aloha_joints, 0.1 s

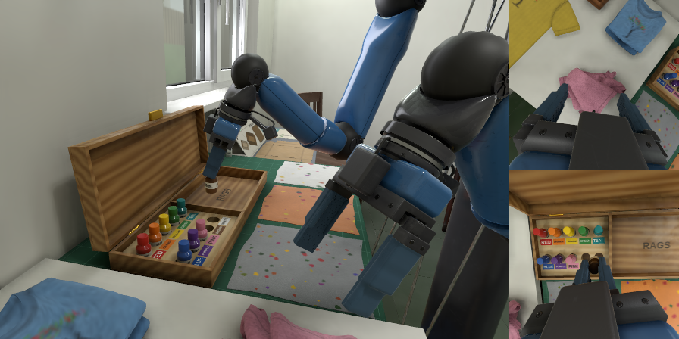R joints -11 14 113 -12 -110 27, 541 -172 152, 32 -13 -94, -37 -93 1, 19. L joints 8 4 132 5 -104 -7, 501 261 195, 52 0 -85, -1 -100 0, 94. Torso joints 640. Base. Camera 670 500 391, -30 -90 -33, -95 31 4
[0.148, 0.061, 2.307, 0.082, -1.822, -0.114, 1.00, -0.186, 0.240, 1.978, -0.203, -1.916, 0.466, 0.20, 0.640, 0.000, 0.000, 0.000]

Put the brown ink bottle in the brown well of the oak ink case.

[0.147, 0.061, 2.309, 0.081, -1.822, -0.113, 1.00, -0.238, 0.244, 1.885, -0.199, -1.828, 0.510, 0.15, 0.640, 0.000, 0.000, 0.001]
